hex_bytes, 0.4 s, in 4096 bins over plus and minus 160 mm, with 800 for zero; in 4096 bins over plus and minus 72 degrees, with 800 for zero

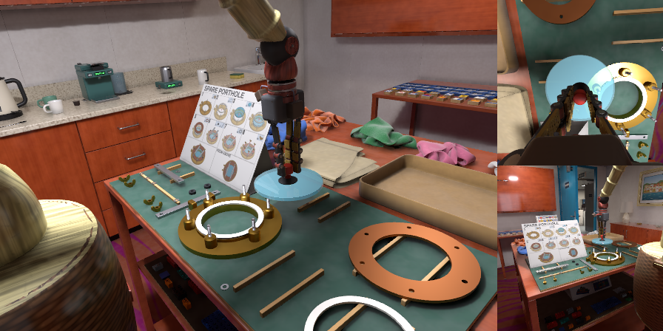R 67 335 754, 2 100 0, -79 2 -61, 26. Base. Camera 487, -3 40 92, 100 8 0

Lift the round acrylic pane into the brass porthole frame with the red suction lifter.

5D6C6C7DB800800800FFE800800800
